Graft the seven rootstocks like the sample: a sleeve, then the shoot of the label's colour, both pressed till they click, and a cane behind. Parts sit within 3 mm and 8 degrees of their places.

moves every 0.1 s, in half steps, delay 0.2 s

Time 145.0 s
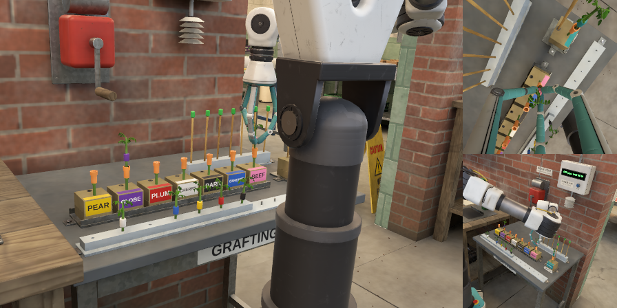C515 R522566533500600500560500420005t500489697i507504698m494505698e608481515

R500500498
R500496498
hold
R499496496
hold
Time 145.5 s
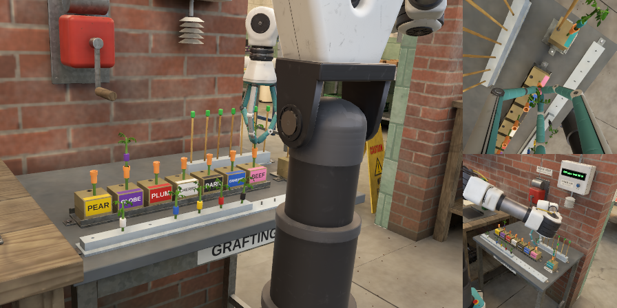C515 R522566534500600500560500420005t500489698i507505698m494505698e608481515

hold
R499498496t500515495i480488491m519488491
R498500498t500505498i493496497m507496497
Rt500499500i500501500m499500500
Rt500499500i501501500m499501500
Rt500498500i501501500m499501500
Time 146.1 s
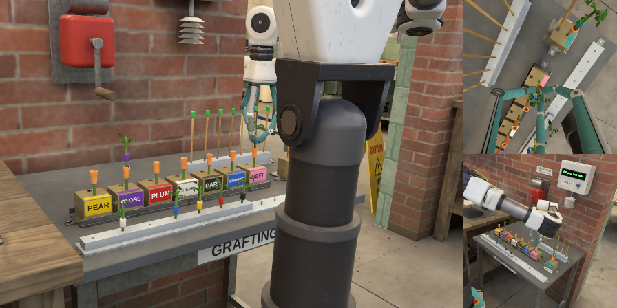C515 R522565534500600500560500420006t500488698i507505699m494505698e608481515

R499498496t500498500i501501500m498501500
R499496496t500494500i506503500m493503500
R499494494t500494501i509504500m492503501
R493492483t500496501i507503500m493503501
R485492465
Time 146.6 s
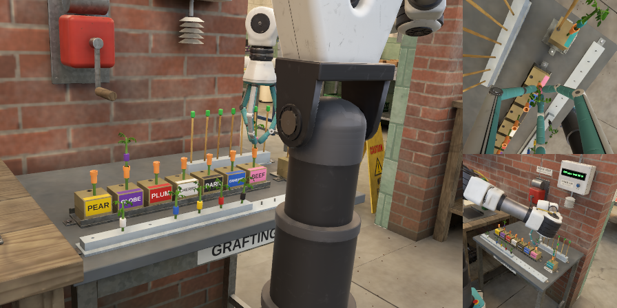C515 R522566534500600500560500420015t500484698i511507699m490508699e608481515

R475494439m498500500
R470496418e485504504
R468504394t500499500m499500500
R472512378
R476520367
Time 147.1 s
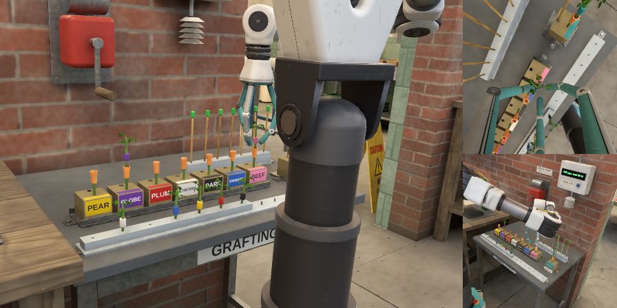C515 R519565527500600500560500420027t500480699i518510699m483510699e606482516

R483526364
R484528372
R488528385
R490530409
R492532434
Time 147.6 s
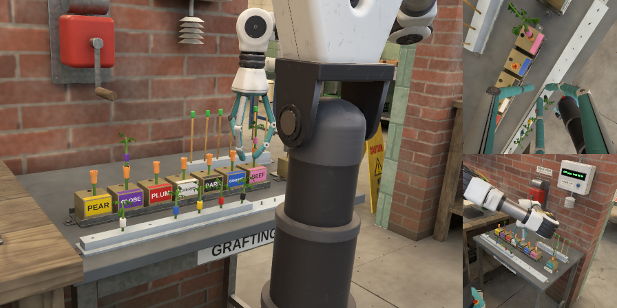C515 R515568505500600500560500420028t500479699i518510699m483510699e601487515

R496542461
R497550479
R499552492
R501544494
R502534498
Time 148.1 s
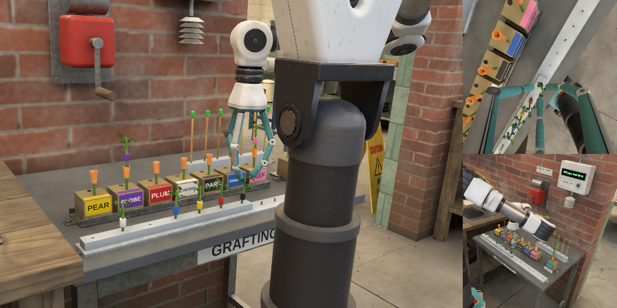C515 R513576490500600500560500420028t500479699i518510699m483510699e598493513

hold
hold
hold
hold
hold
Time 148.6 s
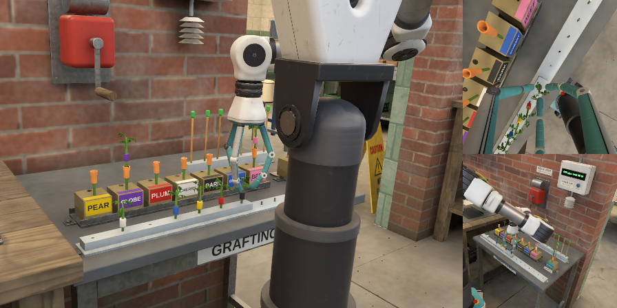C515 R513582490500600500560500420029t500479699i518510699m482510699e598495512

R498510500t500502500i498499500m502499500
R500524502t500504500i496498500m504498500
R500532502t500504500m504498500
R500530502t500504500i496498500m504498500
R500520500t500504500i496498500m504497500
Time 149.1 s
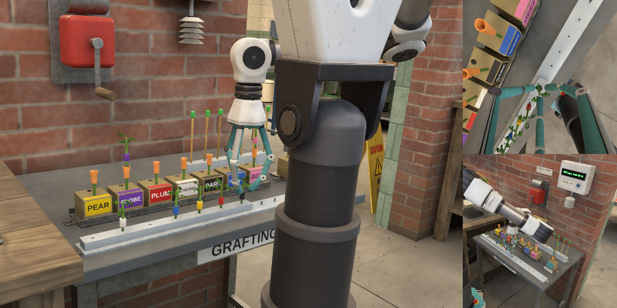C515 R513584490500600500560500420023t500482699i515509699m485509699e598496512

Rt500504500i496498500m504497500
Rt500504500i496498500m504498500
Rt500504500i496498500m504498500
Rt500504500i496498500m504498500
Rt500501500i498499499m502499499
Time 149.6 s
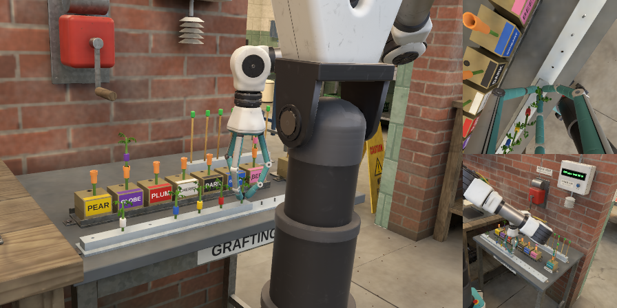C515 R513588491500600500560500420011t500488699i510506699m490506700e597497511

Rt500504498i493496497m507496497
R498496498t500507497i489494495m511494495
R498492498i490494496
R498486498
R498472498
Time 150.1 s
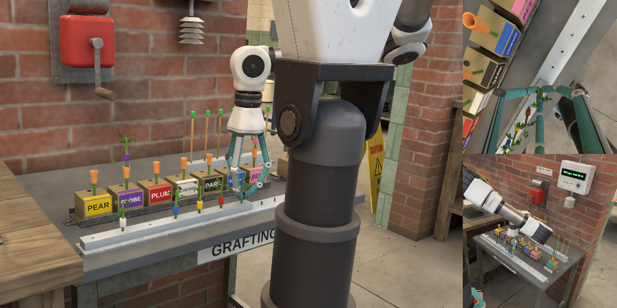C515 R513588491500600500560500420008t500490699i509505699m491505699e598497511

R498456500
R488438510
R476426525
R454414548
R435408565e453456529
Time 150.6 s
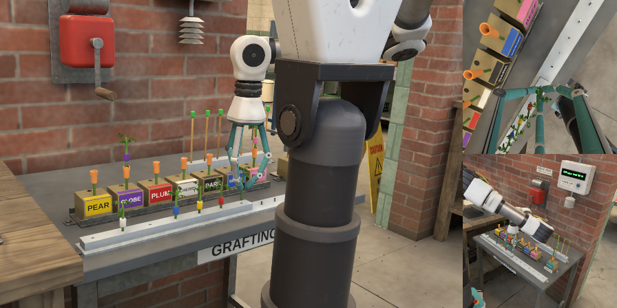C515 R512581491500600500560500420007t500490699i509505699m492505699e598495512

R423406577
R419410580
R428422574
R438438563
R457464544
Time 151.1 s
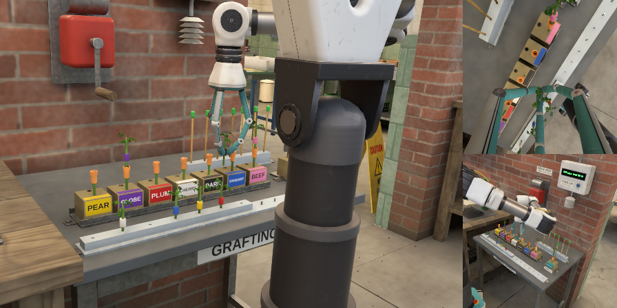C515 R500564505500600500560500420007t500490699i509505699m492505699e589488517

R472488526
R486500512
hold
hold
hold
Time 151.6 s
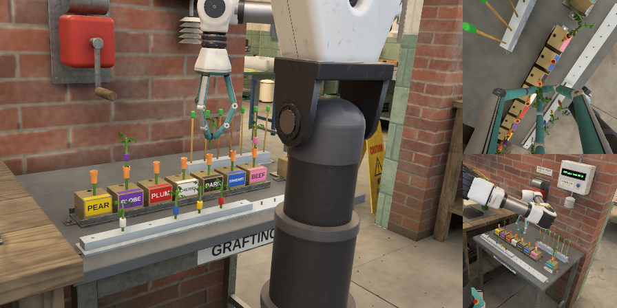C515 R493559512500600500560500420007t500490699i509505699m492505699e581484519

hold
R500508500t500512496i483491493m516491493
R500516502t500519492i474486487m525486487
R500522502t500520492i473486487m526486487
R500522500i473485487
R500524498m526485487
R499526496
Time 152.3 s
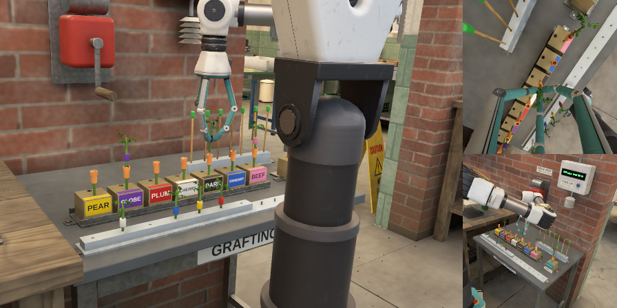C515 R493561513500600500560500420006t500491698i509505699m492504699e581485519

R499528494
R497526493
R499524494
R501526496
R501526496
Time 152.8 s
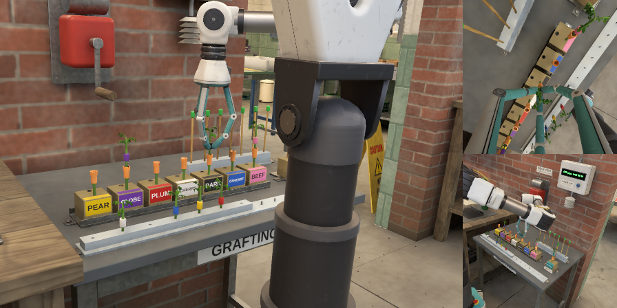C515 R492566513500600500560500420006t500492698i508506699m492505699e581487518

hold
R501514496
R501506496
R501500496
R501496496
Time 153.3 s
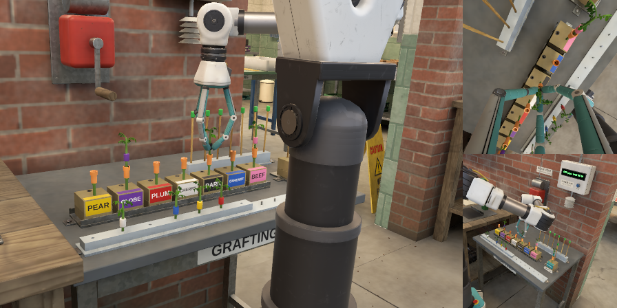C515 R492566513500600500560501420005t500492698i509506698m492505698e581488518

R501496496
hold
hold
Rt500514494i480488491m520489491
R501500496t500505498i493496497m507496497
